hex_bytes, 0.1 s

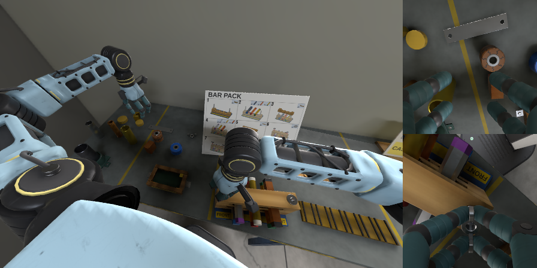R 75 435 139, -1 100 -1, -90 -1 -44, 0, tips 18 -5 130, 19 9 131, -19 8 130, -19 -6 131. L -277 398 473, 0 100 0, 88 0 -48, 38, tips 19 27 131, 19 -26 131, -19 -27 131, -19 27 132. Base. Head 29 50. Camera 579, 0 76 65, 100 0 0

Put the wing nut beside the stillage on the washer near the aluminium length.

80780580F800800800FFF800800800800800800800800800800800800800800800800800800A87800800800800800800800800800800800800800800800800800
